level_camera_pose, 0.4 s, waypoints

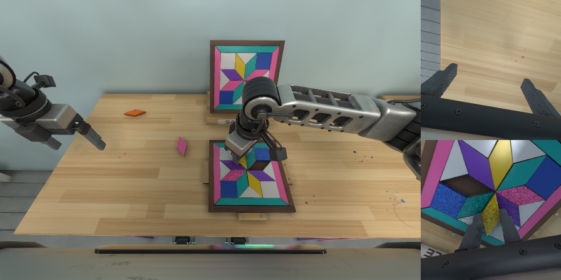R 89 393 219, 0 100 -1, -71 0 -70, 30. L -347 333 219, 0 100 0, 100 0 -1, 110. Base. Head 0 55. Camera 1285, 0 82 57, 100 0 0
R522598305500600499429500430030 L413583305500600500600500499110 B500500500 E500500

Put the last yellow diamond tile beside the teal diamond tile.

R522599305500600500429500430045
